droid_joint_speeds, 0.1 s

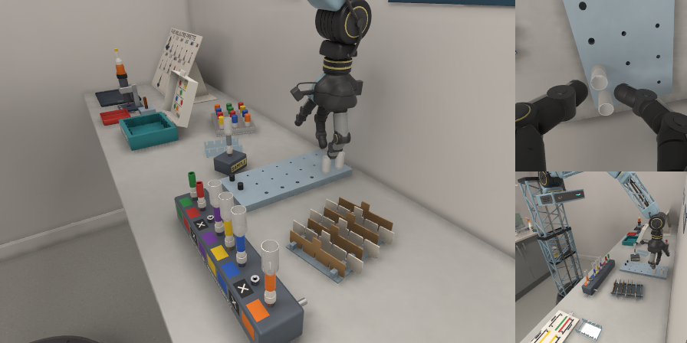R joints 5 82 5 63 -5 35 -78, 864 -19 96, 1 3 -100, 21 98 3, 28, tips 0 -27 176, 30 125 157, 0 25 178, -30 125 157. Torso joints 856. Base. Camera 405 -584 434, 37 78 -50, 90 -44 -2

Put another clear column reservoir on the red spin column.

[0.00, 0.12, 0.00, -0.12, -0.01, 0.00, 0.00, 0.82, 0.000, 0.000, 0.000, 0.000, 0.000, 0.000, 0.000, 0.000, 0.000, 0.000, 0.000, 0.000, 0.000, 0.000, 0.000, 0.00]
